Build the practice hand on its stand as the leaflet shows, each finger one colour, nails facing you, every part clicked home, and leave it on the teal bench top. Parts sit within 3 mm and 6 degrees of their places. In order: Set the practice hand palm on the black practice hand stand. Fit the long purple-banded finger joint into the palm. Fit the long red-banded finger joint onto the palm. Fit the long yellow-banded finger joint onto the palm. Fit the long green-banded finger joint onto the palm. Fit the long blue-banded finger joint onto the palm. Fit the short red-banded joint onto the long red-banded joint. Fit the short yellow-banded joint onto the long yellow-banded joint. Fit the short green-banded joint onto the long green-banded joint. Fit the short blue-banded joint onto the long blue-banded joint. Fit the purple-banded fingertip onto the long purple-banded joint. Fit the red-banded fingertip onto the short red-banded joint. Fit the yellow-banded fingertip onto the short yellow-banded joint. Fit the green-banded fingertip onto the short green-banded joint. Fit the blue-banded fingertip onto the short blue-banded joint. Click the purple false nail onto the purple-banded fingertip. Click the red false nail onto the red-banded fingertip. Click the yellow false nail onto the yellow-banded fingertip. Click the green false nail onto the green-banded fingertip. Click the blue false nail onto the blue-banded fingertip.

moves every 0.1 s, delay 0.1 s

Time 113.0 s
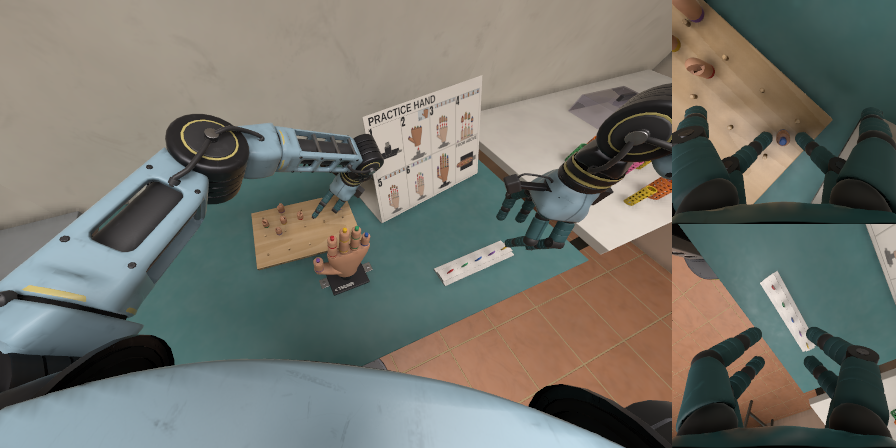C555 R587591309500600500513500599045t519469631i519531631m481531631r481469631e626543244 L498632360470593519552500585112t519584622i519416622m481481631r481519631e456551310

Lm500513497r500488497
Lm500514496r500487497
Lr500487496
hold
hold
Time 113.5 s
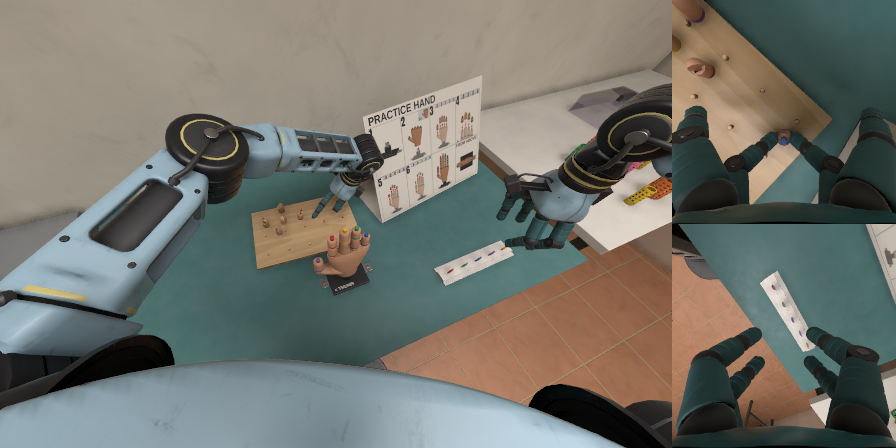C555 R587591309500600500513500599045t519469631i519531631m481531631r481469631e626543244 L498632360470594519552500585112t519584622i519416622m481487631r481514631e456551310

L499489499
L499476497500499500500
L501458491500494500500
L503446483500489500500e497468499
L505437474500484500500
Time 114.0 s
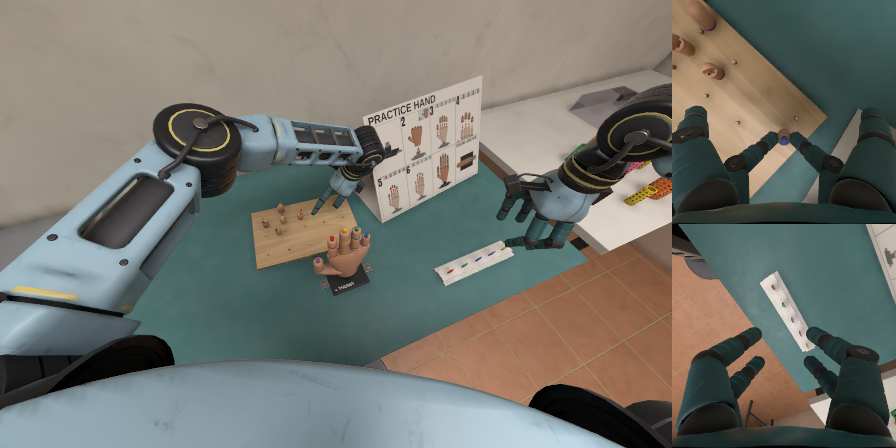C555 R587591309500600500513500599045t519469631i519531631m481531631r481469631e626543244 L498625359469593518551500586112t519584622i519416622m481487631r481514631e454547310

L507433468499480500500
L508432464499477500500
L509432462499476500500
L510435457499476500500
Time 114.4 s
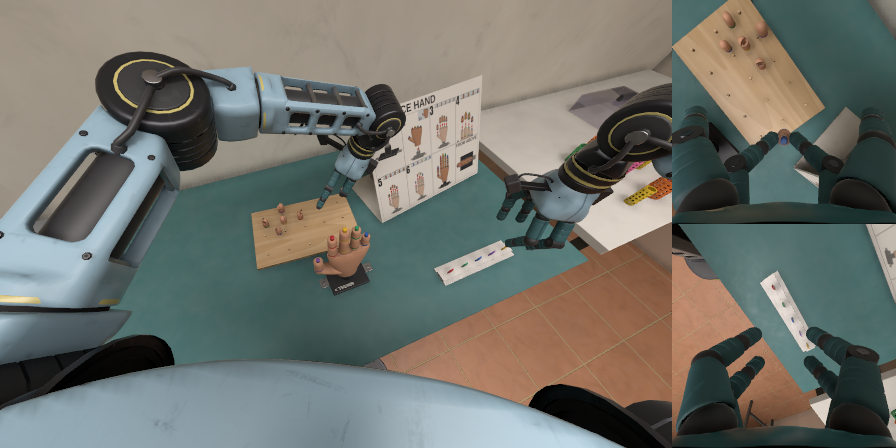C555 R587591309500600500513500599045t519469631i519531631m481531631r481469631e626543244 L501602349467594512530499595112t519584622i519416622m481487631r481514631e452533309

L512439453499476501500
L514450448499477501500e509474488
L516463444498478501500e510471484
L516479441498481500500e510476486
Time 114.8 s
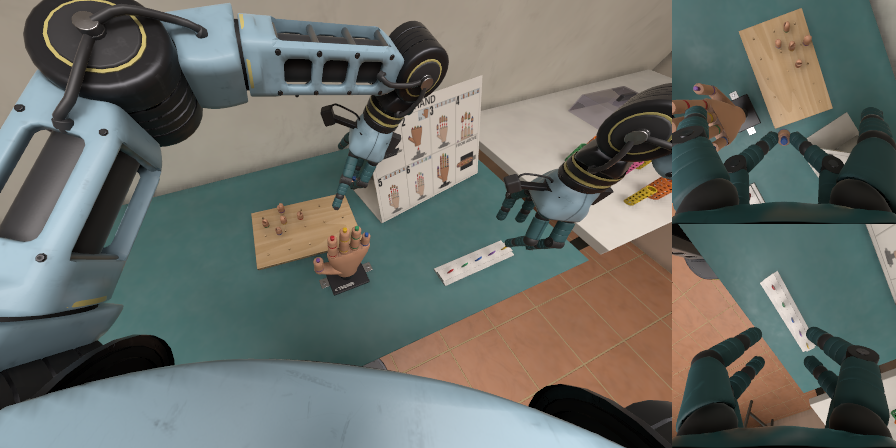C555 R587591309500600500513500599045t519469631i519531631m481531631r481469631e627543244 L506581333465594502502498600112t519584622i519416622m481487631r481514631e453523305

L516493442498483500500
L513507450499487500500
L510516462499490500500
L505521477499494500500
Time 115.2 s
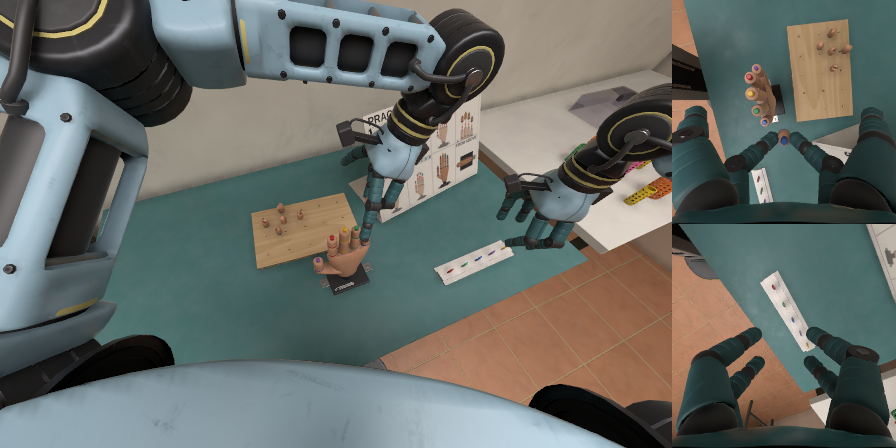C555 R587591310500600500513500599045t519469631i519531631m481531631r481469631e626543245 L512576314466594494481499598112t519584622i519416622m481487631r481514631e456516301

L502520489
L500514496
hold
hold
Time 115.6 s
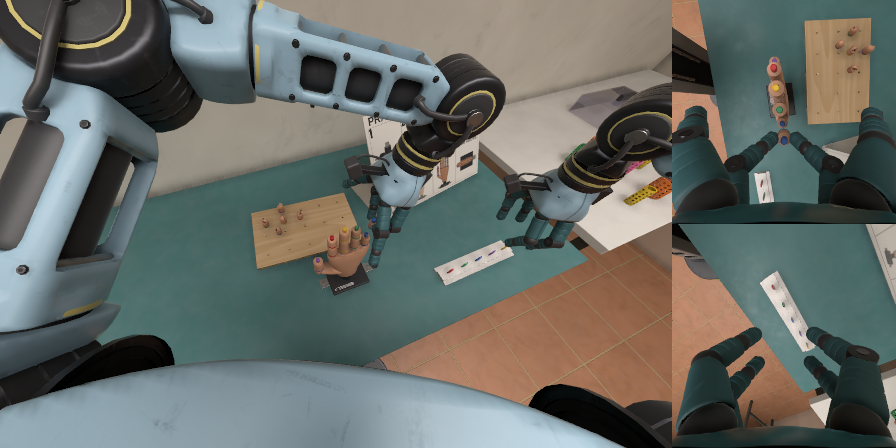C555 R587591310500600500513500599045t519469631i519531631m481531631r481469631e626542244 L513583308466594492476499597112t519584622i519416622m481487631r481514631e457518302

hold
L495500498
L492502498
L491504498
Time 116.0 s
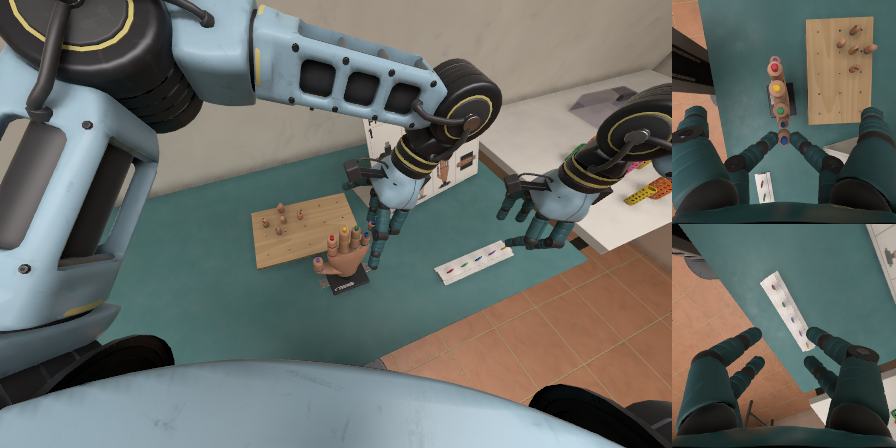C555 R587591310500600500513500599045t519469631i519531631m481531631r481469631e626543244 L513584308466594492476500597112t519584622i519416622m481487631r481514631e457518302

L493506498
L496507498
L498507498
L499507499
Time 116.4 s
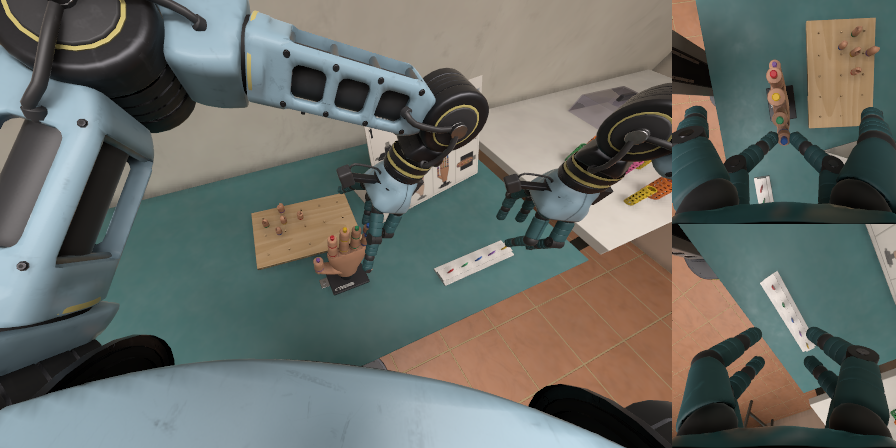C555 R587591310500600500513500599045t519469631i519531631m481531631r481469631e626543244 L511586307466594492476500597112t519584622i519416622m481487631r481514631e455518302

L499508499
L498508499
L498508499
L498509500
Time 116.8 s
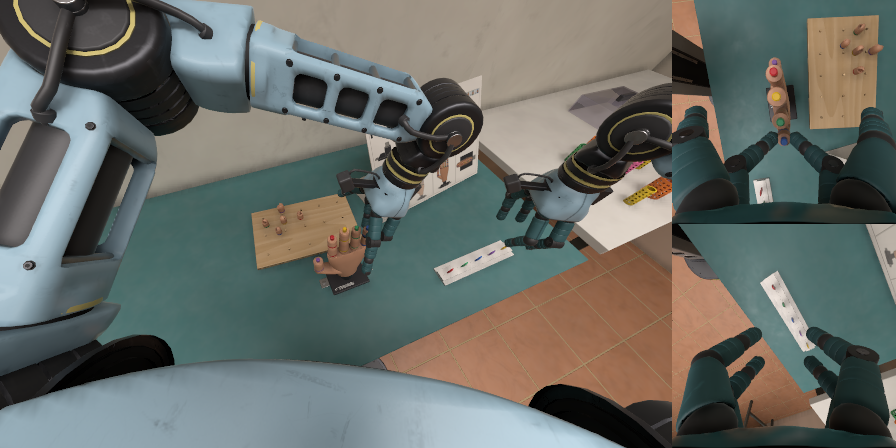C555 R587591310500600500513500599045t519469631i519531631m481531631r481469631e626543245 L511588307466594492476500597112t519584622i519416622m481487631r481513631e456519303

L498509500
L497510499
L498508499
L498507499
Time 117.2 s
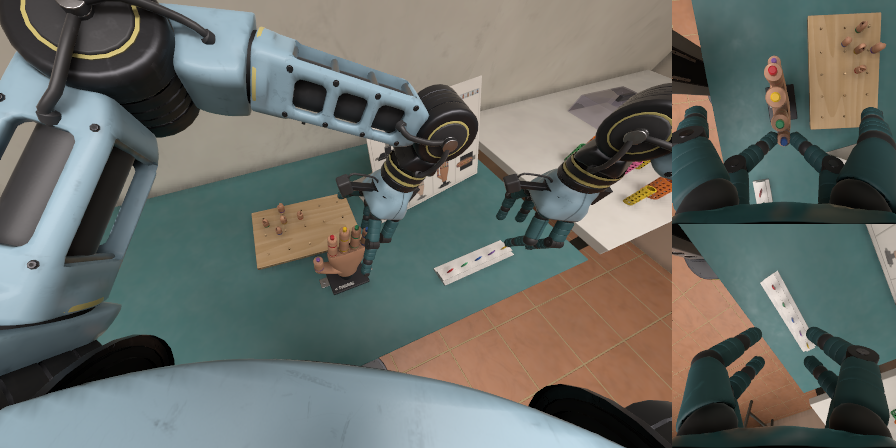C555 R587591310500600500513500599045t519469631i519531631m481531631r481469631e626543245 L511590308466594492476500597112t519584622i519416622m481487631r481513631e455520304

L498506500
L498503500
L498500500
hold
hold
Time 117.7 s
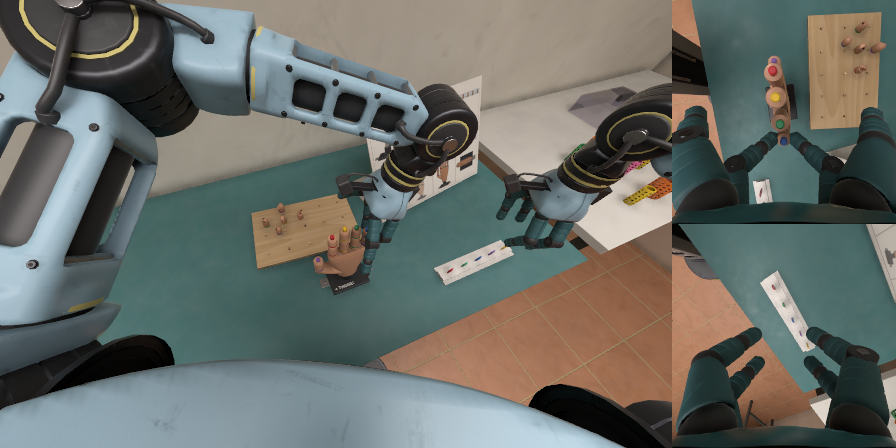C555 R587591310500600500513500599045t519469631i519531631m481531631r481469631e626542245 L511590308466594492476500597112t519584622i519416622m481487631r481513631e455520304

hold
Lm500495500r500506500
Lm500491499r500509499
Lm500493498r500507498
L499500499m500492498r500509499
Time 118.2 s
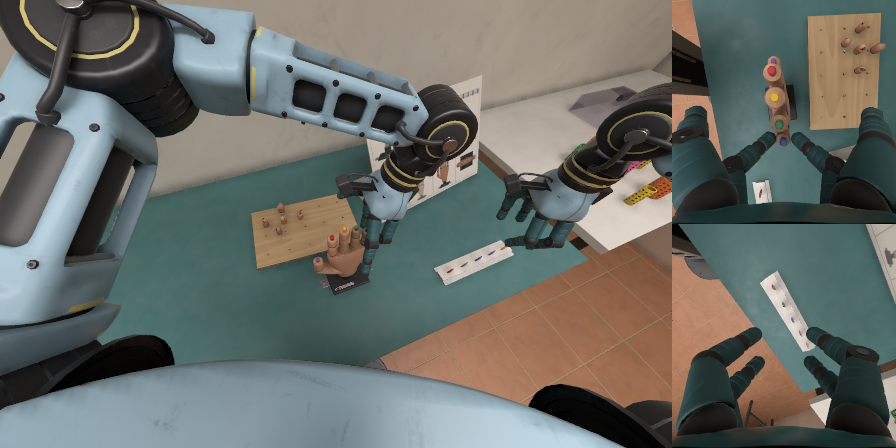C555 R587591310500600500513500599045t519469631i519531631m481531631r481469631e626542245 L511590308466594492476500597112t519584622i519416622m481482631r481518630e455520303

Lm500494501r500506501
Lm500496502r500503502
Lm500499502
hold
Lm500501500
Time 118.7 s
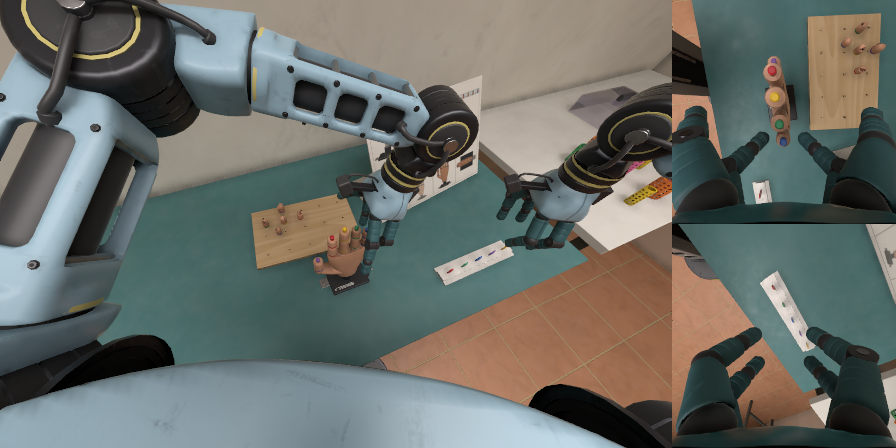C555 R587591310500600500513500599045t519469631i519531631m481531631r481469631e626543244 L511590307466594492476500597112t519584622i519416622m481475631r481524631e456520303

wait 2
L499489499t500474509i500530509
L499479498500502500500t500470509
L498470498500509499500
L497468497500518497500t500485502i500516502
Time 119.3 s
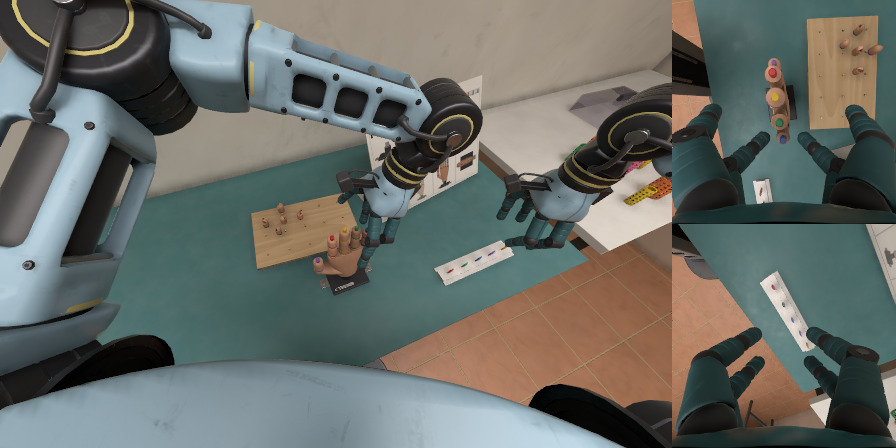C555 R587591310500600500513500599045t519469631i519531631m481531631r481469631e626543244 L511587307466594492476500597112t519564630i519435630m481476631r481524631e455519303

L492465500500527496500t500487501i500514501
L486464504500533495500t500488500i500513500
L478470509500537495500t500489500i500511500
L472480514499538495500t500489500i500511500
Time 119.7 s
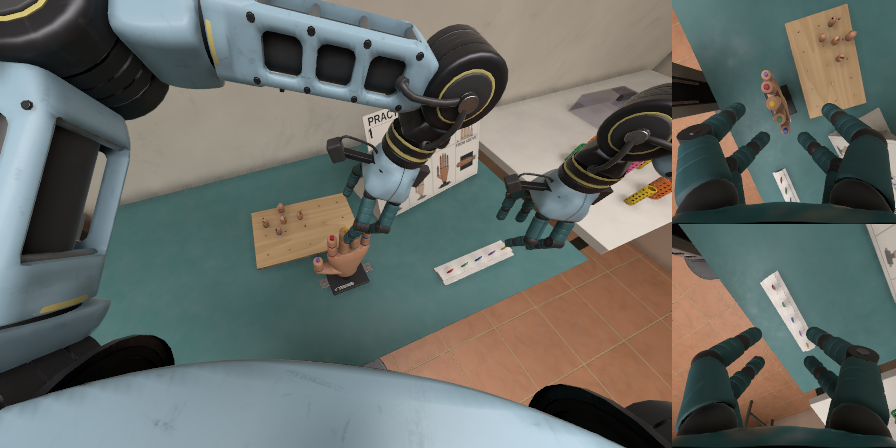C555 R587591310500600500513500599045t519469631i519531631m481531631r481469631e626543244 L509575308469595501505500600075t519545632i519454631m481476631r481524631e449514301

L468490517498538496500t500488500i500512500
L467498518497538496500t500488500i500512500
L467503518497538496500t500489500i500512500
L468507517497538496500t500496499i500506499m500506498r500494498e454515499
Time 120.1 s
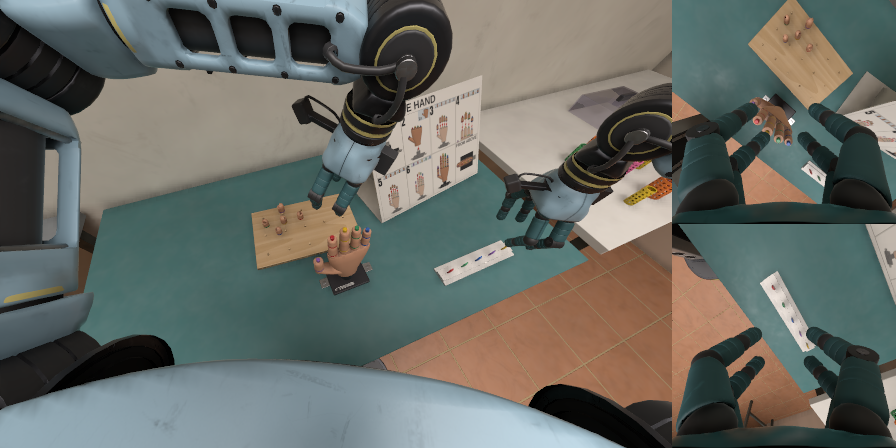C555 R587591310500600500513500599045t519469631i519531631m481531631r481469631e627543244 L499570314479597512550500586048t519531631i519467631m481476631r481524631e434514301

L468510517496538497500t500489497i500517495m500518494r500482494e456517497
L469512516496539497500t500498500i500503500m500499500r500501500
L469514516495539498500
L470515516495539498500
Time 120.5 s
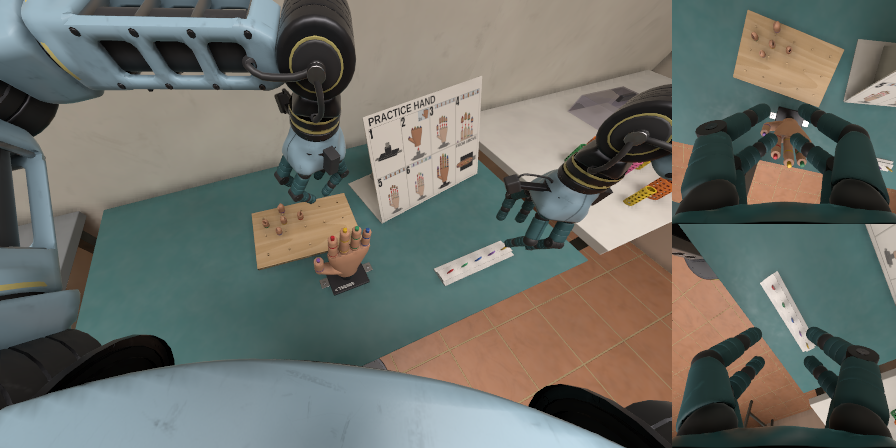C555 R587591310500600500513500599045t519469631i519531631m481531631r481469631e627543244 L488573320491598515584500554025t519521630i519480629m481486628r481514629e418521300

L471516517495538499500
L472518517495538499500t500501500
L472519518495538500500
L473519518495539501500m500499500r500501500
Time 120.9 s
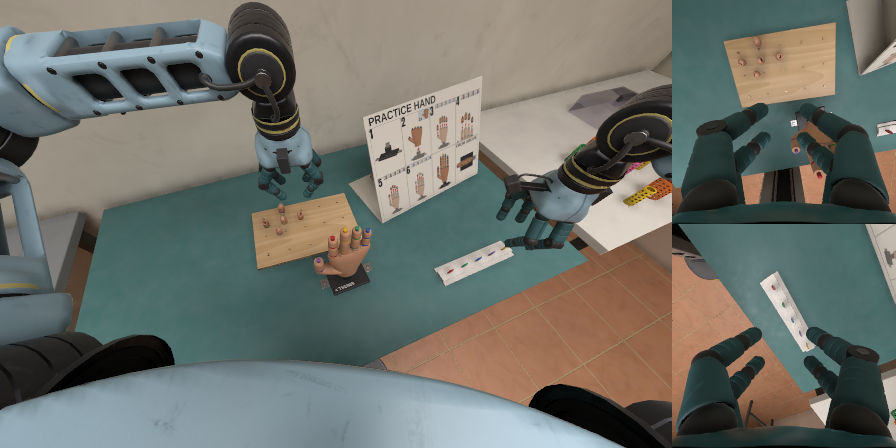C555 R587591310500600500513500599045t519469631i519531631m481531631r481469631e627543244 L478579326499599511600500509032t519524631i519476631m481476631r481524631e406530298

L473519519495539501500
L474519519495539502500e491511496
L474519520496538502500
L474519520496538503500
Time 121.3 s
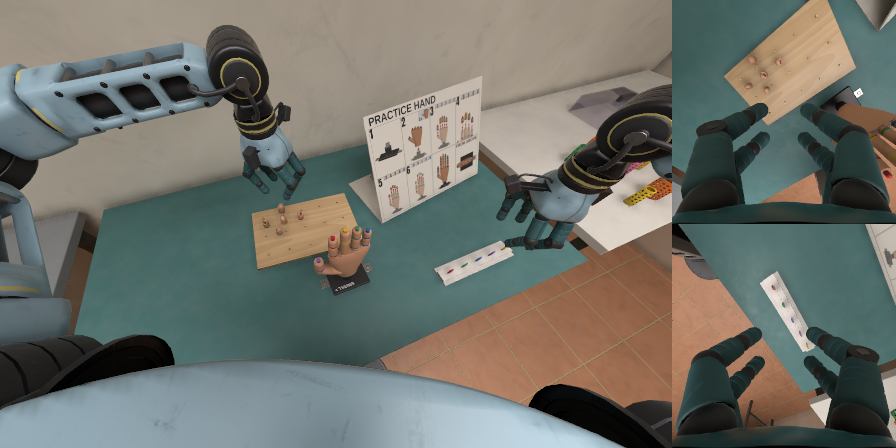C555 R587591310500600500513500599045t519469631i519531631m481531631r481469631e627543244 L469586333502600503592500462033t519525631i519476631m481476631r481524631e400536295

L475519521497539504500
L475520522497539504500
L475521523497539505500
L475521523498538505500
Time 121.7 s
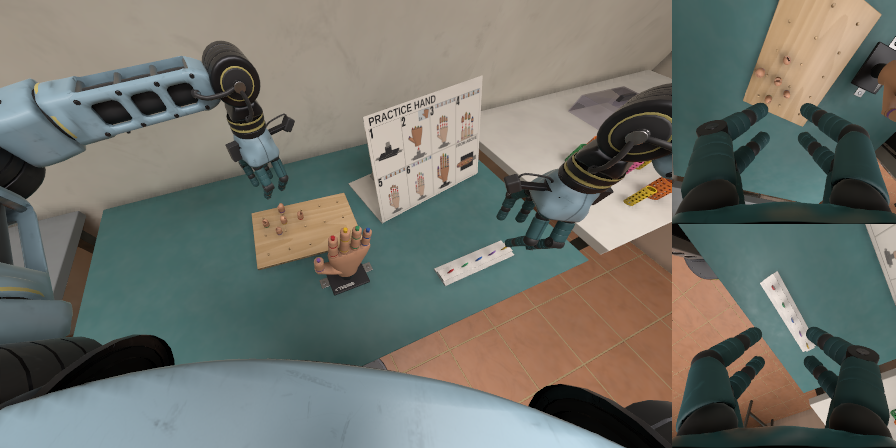C555 R587591310500600500513500599045t519469631i519531631m481531631r481469631e627543244 L460593341498600498564500423033t519525631i519476631m481476631r481524631e399539296

L476522524499539505500
L477522525499539505500
L477524525500539506500
L477525525501538506500e506505505
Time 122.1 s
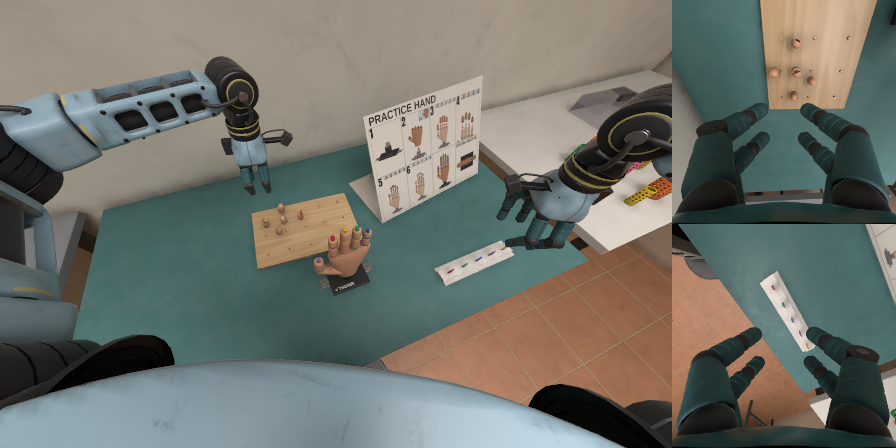C555 R587591309500600500513500599045t519469631i519531631m481531631r481469631e627543244 L451601349492600497522499402033t519525631i519476631m481476631r481524631e401543297

L479526523501535505500
L482525520502531505500
L486525516502525504500
L490524512502520503500
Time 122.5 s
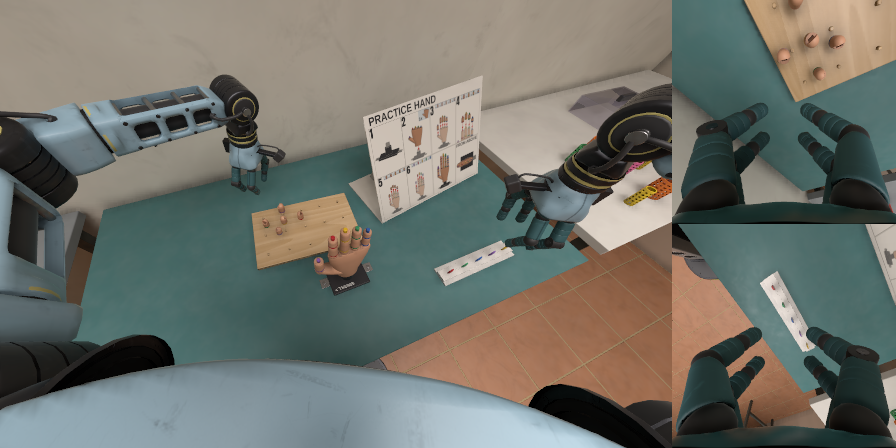C555 R587591309500600500513500599045t519469631i519531631m481531631r481469631e627543244 L443611358485599502479499402033t519525631i519476631m481476631r481525631e402545299

L494523506
L497520502
L499513499501502500500
L500506500
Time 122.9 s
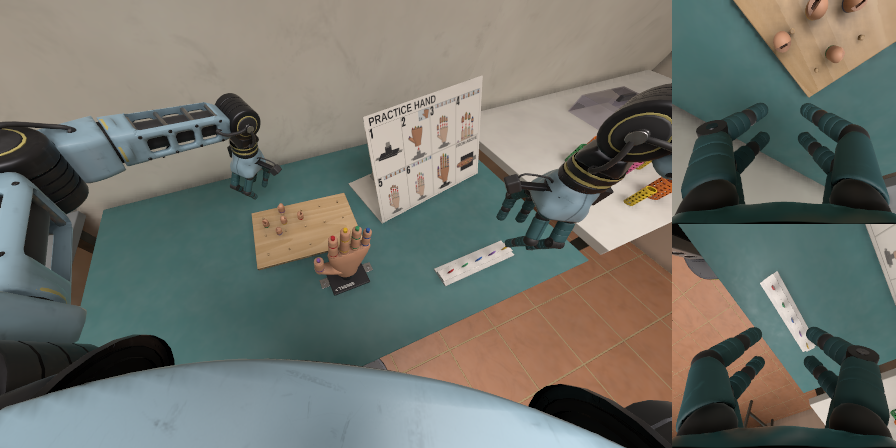C555 R587591309500600500513500599045t519469631i519531631m481531631r481469631e627543244 L440619361483598506462499408033t519525631i519476631m481476631r481524631e403548299

L500501499
hold
hold
hold
L500498498500493500500
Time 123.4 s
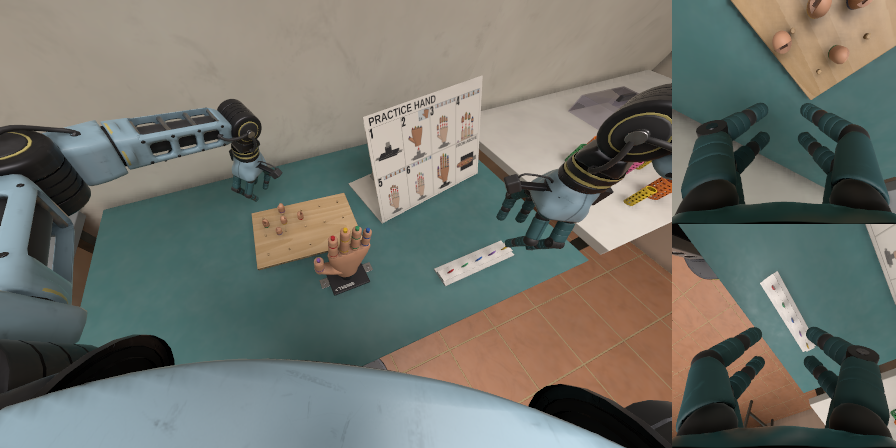C555 R587591309500600500513500599045t519469631i519531631m481531631r481469631e627543244 L440621362483598507461500408033t519525631i519476631m481476631r481524631e403549299

L500497497500486500500
L500496496500477500500
L501497495500470500500
L502498493500464500500
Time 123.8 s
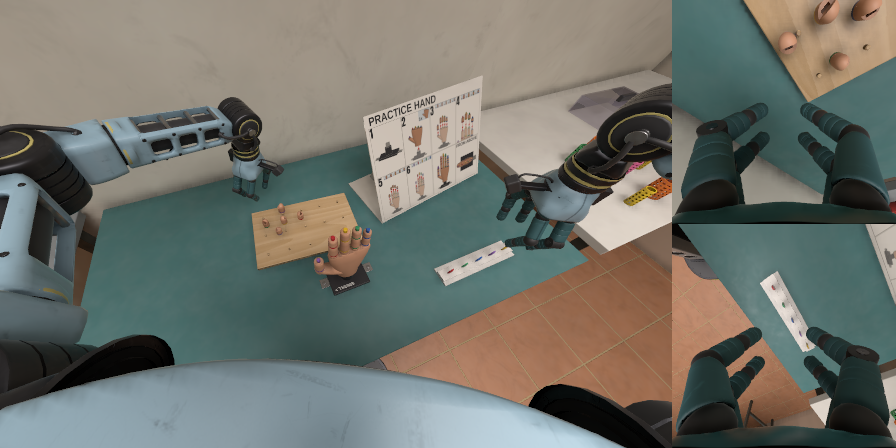C555 R587591309500600500513500599045t519469631i519531631m481531631r481469631e627543244 L440620361482598504474500403033t519525631i519476631m481476631r481524631e404549300

L504499492500461500500
L505499492500460500500
L506499492500460500500
L506500492500461500500
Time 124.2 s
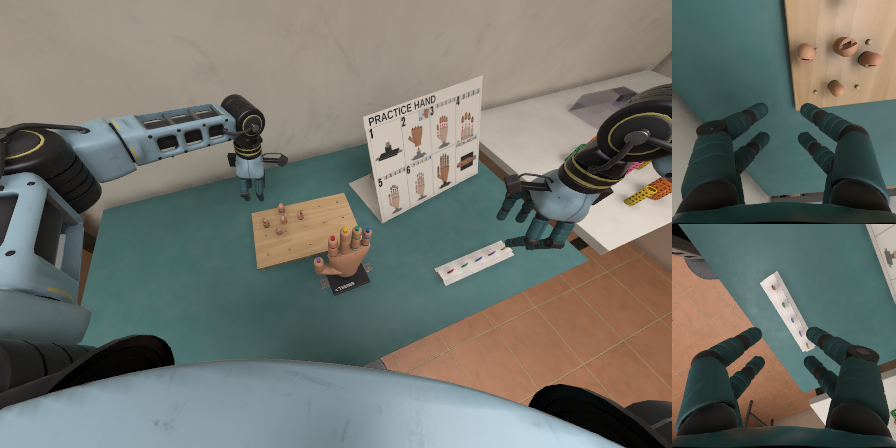C555 R587591309500600500513500599045t519469631i519531631m481531631r481469631e627543244 L441620359482598496521500402033t519525631i519476631m481476631r481524631e406550301

L506500493500460500500
L507500493500460500500e504500502
L507500493500460500500e504498503
L508500494501460500500e504500503
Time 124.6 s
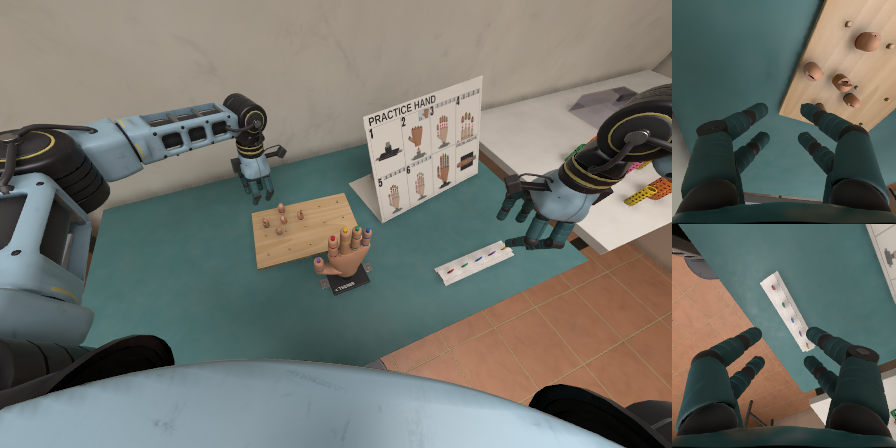C555 R587591309500600500513500599045t519469631i519531631m481531631r481469631e627543244 L444620356486598488565499424033t519525631i519476631m481476631r481524631e407550302

L508501495500460500500
L508500495500460500500
L508501495500460500500
L508501496500460500500
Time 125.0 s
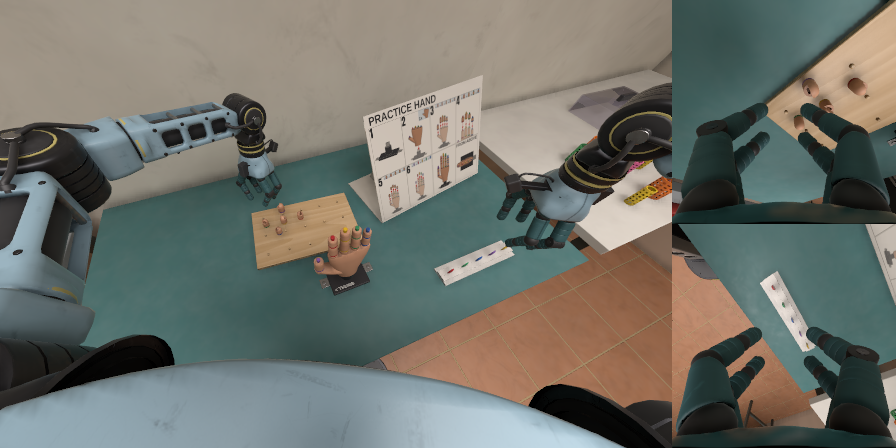C555 R587591309500600500513500599045t519469631i519531631m481531631r481469631e627543244 L447620354494598483593500464033t519525631i519476631m481476631r481524631e407550302

L509500497500460500500
L509500498500460500500
L508500499500460500500
L508501499500460500500
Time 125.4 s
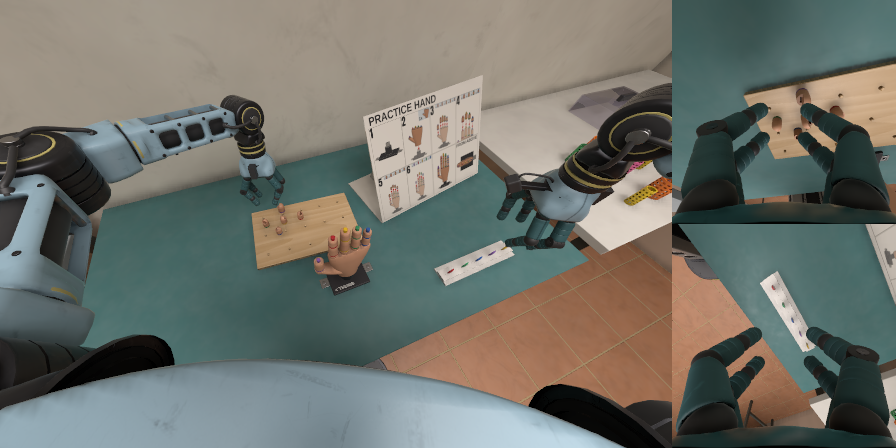C555 R587591309500600500513500599045t519469631i519531631m481531631r481469631e627543244 L451620353502598482599500513033t519525631i519476631m481476631r481524631e407551301

L508501500501460500500
L508501500501461500500
L508500501500461499500e496498498
L507501501500460499500
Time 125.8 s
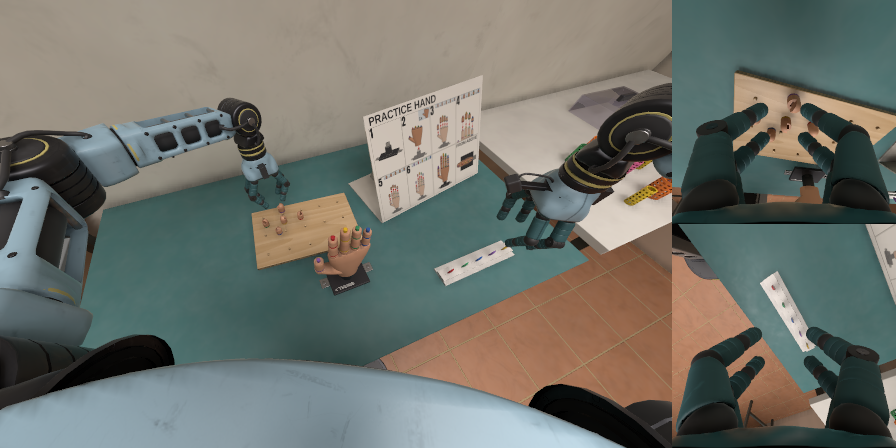C555 R587591309500600500513500599045t519469631i519531631m481531631r481469631e627543244 L454621354510598486581500559033t519525631i519476631m481476631r481524631e405552300

L506500502500460499500
L506500502500460500500
L505500502500460500500
L505501502500460500500
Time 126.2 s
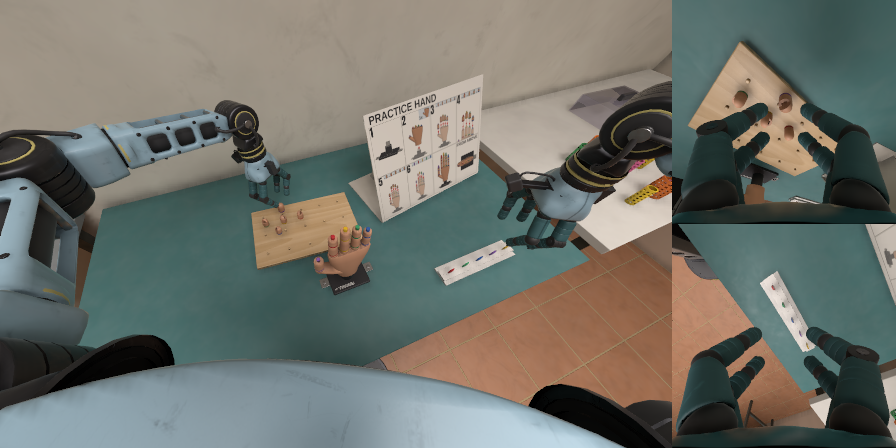C555 R587590309500600500513500599045t519469631i519531631m481531631r481469631e627542244 L457621355516598492544500590033t519525631i519476631m481476631r481524631e403551299

L504501503500460500500
L504501503500460500500
L503501503500460500500
L503502502500460500500
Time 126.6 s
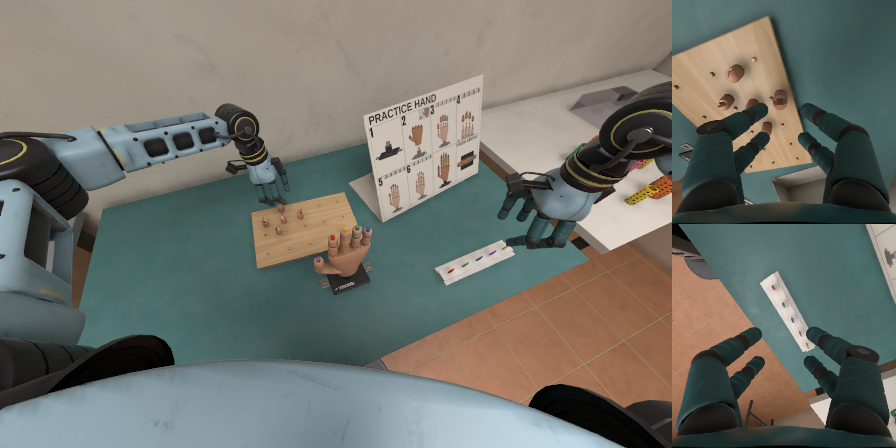C555 R587591309500600500513500599045t519469631i519531631m481531631r481469631e627542244 L458621356518598501495500600033t519525631i519476631m481476631r481524631e401550298

L502502502500460499500
L501502502500460499500e501495501
L501501502500460500500
L501502502500461500500
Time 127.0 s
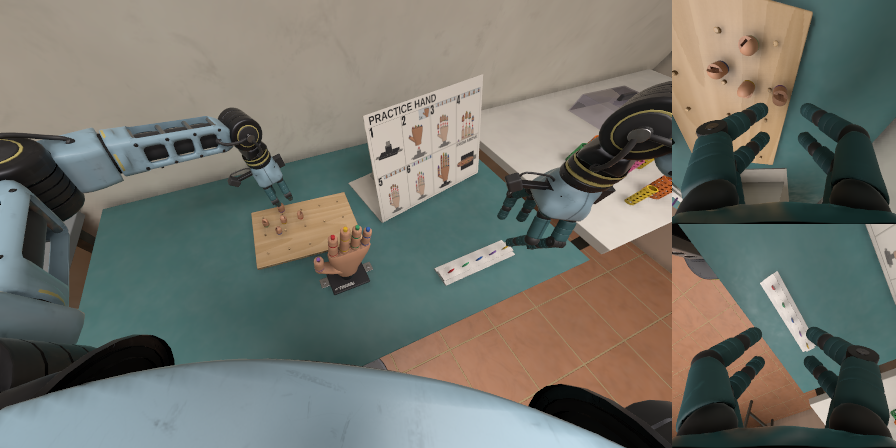C555 R587591309500600500513500599045t519469631i519531631m481531631r481469631e627542244 L459622358515598509448500585033t519525631i519476631m481476631r481524631e400550297

L500503501500463500500
L499503501500468500500
L498502500500473500500
L498502500500479500500
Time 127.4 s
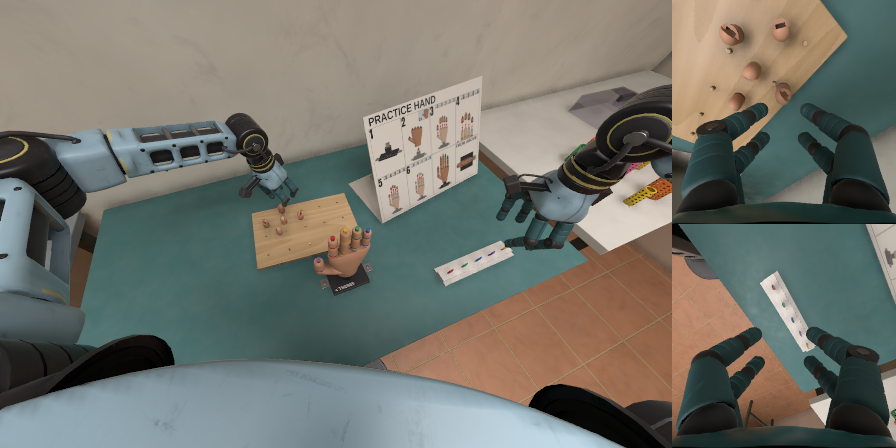C555 R587592309500600500513500599045t519469631i519531631m481531631r481469631e627543244 L459624359510598515416500554033t519525631i519476631m481476631r481524631e401550298

L498502500501485500500
hold
L499500499500497500500
hold
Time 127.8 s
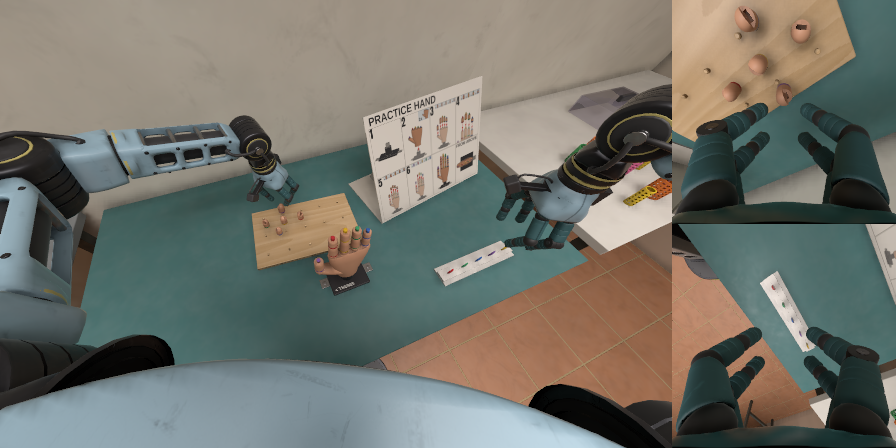C555 R587591309500600500513500599045t519469631i519531631m481531631r481469631e627543244 L459625359506598517406500535033t519525631i519476631m481476631r481524631e402550298

hold
L499506499
L499513499
L499516499
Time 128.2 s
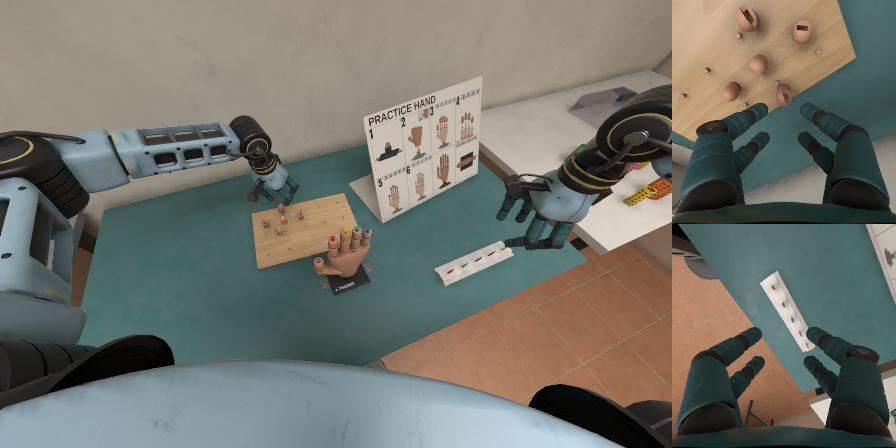C555 R587591309500600500513500599045t519469631i519531631m481531631r481469631e627543244 L459625359506598517406500534033t519525631i519476631m481476631r481524631e402550299

L500514499
L500512499
L500510499
hold
